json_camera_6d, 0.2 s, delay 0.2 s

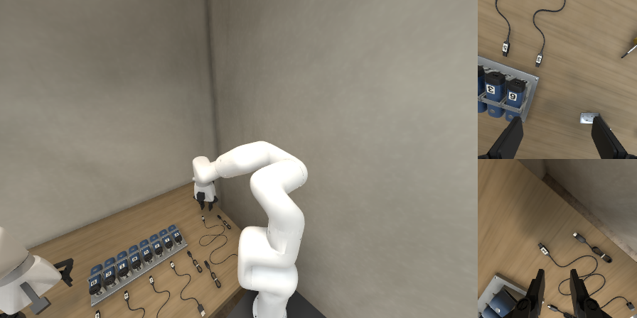R -173 248 848, 0 88 47, 98 10 -19, 36. L -572 416 474, 0 88 47, -49 41 -77, 89. Camera 735, 0 -88 -47
{"right": {"position": [-0.173, 0.248, 0.848], "rotation": [0.212, -0.456, 0.864, 0.977, 0.099, -0.188], "gripper": 0.036}, "left": {"position": [-0.572, 0.416, 0.474], "rotation": [0.872, 0.232, -0.431, -0.490, 0.413, -0.768], "gripper": 0.089}}

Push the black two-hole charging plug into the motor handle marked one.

{"right": {"position": [-0.196, 0.293, 0.874], "rotation": [-0.366, -0.438, 0.821, 0.930, -0.169, 0.325], "gripper": 0.029}, "left": {"position": [-0.618, 0.439, 0.433], "rotation": [0.905, 0.199, -0.376, -0.426, 0.424, -0.799], "gripper": 0.089}}
